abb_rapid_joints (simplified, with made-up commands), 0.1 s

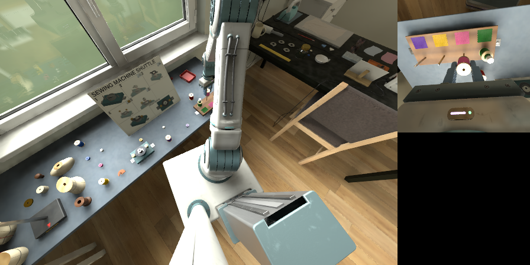R joints 26 36 4 112 -5 31 -35, 497 -178 107, 1 0 -100, -29 96 0, 31. Torso joints 535. Base. Camera -21 125 764, 39 -18 -90, -42 -91 0
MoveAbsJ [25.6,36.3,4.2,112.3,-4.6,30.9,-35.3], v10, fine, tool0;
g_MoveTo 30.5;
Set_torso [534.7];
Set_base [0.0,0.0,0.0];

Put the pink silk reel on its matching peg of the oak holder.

MoveAbsJ [25.5,36.6,4.1,112.4,-4.6,30.6,-35.3], v30, fine, tool0;
g_MoveTo 18.7;
Set_base [0.1,0.0,0.0];
